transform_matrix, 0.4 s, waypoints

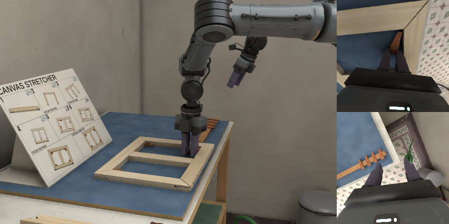R 577 -210 182, 43 3 -90, 8 -100 0, 60. L 482 280 29, 0 1 -100, -100 -6 0, 19. Base. Camera -166 1288 460, 57 -78 -24, -81 -59 1
right matrix: 0.901 0.084 0.425 0.577 0.077 -0.996 0.034 -0.210 0.427 0.002 -0.904 0.182; gripper: 0.060
left matrix: 0.064 -0.998 -0.003 0.482 -0.998 -0.064 0.014 0.280 -0.014 0.002 -1.000 0.029; gripper: 0.019
base: 0.000 0.000 0.000

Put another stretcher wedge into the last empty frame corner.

right matrix: 0.901 0.084 0.425 0.577 0.077 -0.996 0.034 -0.210 0.426 0.002 -0.905 0.181
left matrix: 0.055 -0.998 0.003 0.483 -0.998 -0.055 0.007 0.277 -0.007 -0.003 -1.000 0.029; gripper: 0.015
